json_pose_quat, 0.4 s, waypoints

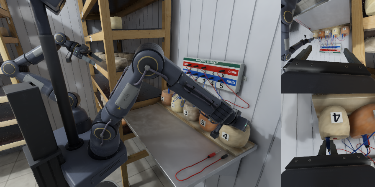R 479 -615 1023, 79 -22 -57, 28 96 2, 12. L 230 102 1292, 52 -63 -58, 77 64 0, 110. Base. Camera -213 -681 1404, 67 65 -36, 68 -73 -5
{"right": {"position": [0.479, -0.615, 1.023], "rotation": [0.462, 0.130, 0.875, -0.058], "gripper": 0.012}, "left": {"position": [0.230, 0.102, 1.292], "rotation": [0.416, 0.376, 0.804, -0.196], "gripper": 0.110}, "base": [0.000, 0.000, 0.000]}

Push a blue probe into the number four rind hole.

{"right": {"position": [0.479, -0.615, 1.025], "rotation": [0.462, 0.130, 0.876, -0.058], "gripper": 0.027}, "left": {"position": [0.230, 0.103, 1.292], "rotation": [0.416, 0.375, 0.804, -0.197]}}
